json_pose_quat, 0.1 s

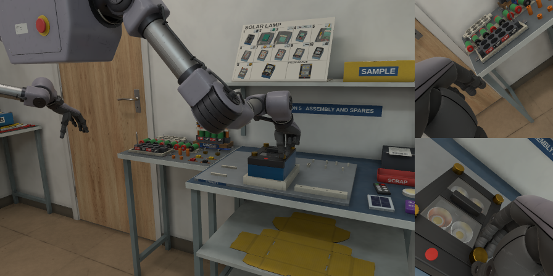R 458 -490 128, 0 0 -100, 100 -1 0, 14, tips 14 34 123, 22 65 125, 5 61 125, -12 41 58, -27 37 54. L 274 360 178, 0 0 -100, -100 0 0, 96, tips 15 12 123, 26 -105 124, 5 -106 125, -16 -106 122, -40 -102 103. Base. Camera -596 -771 451, 85 47 -23, 48 -88 -3
{"right": {"position": [0.458, -0.490, 0.128], "rotation": [0.001, 0.709, 0.705, 0.002], "gripper": 0.014, "thumb": [0.014, 0.034, 0.123], "index": [0.022, 0.065, 0.125], "middle": [0.005, 0.061, 0.125], "ring": [-0.012, 0.041, 0.058], "little": [-0.027, 0.037, 0.054]}, "left": {"position": [0.274, 0.360, 0.178], "rotation": [0.000, 0.707, -0.707, 0.000], "gripper": 0.096, "thumb": [0.015, 0.012, 0.123], "index": [0.026, -0.105, 0.124], "middle": [0.005, -0.106, 0.125], "ring": [-0.016, -0.106, 0.122], "little": [-0.040, -0.102, 0.103]}, "base": [0.000, 0.000, 0.000]}

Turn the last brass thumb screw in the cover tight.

{"right": {"position": [0.460, -0.488, 0.130], "rotation": [0.001, 0.711, 0.704, 0.004], "gripper": 0.000, "thumb": [0.017, 0.049, 0.118], "index": [0.021, 0.060, 0.123], "middle": [0.005, 0.054, 0.122], "ring": [-0.011, 0.041, 0.057], "little": [-0.027, 0.038, 0.053]}, "left": {"position": [0.275, 0.360, 0.178]}}
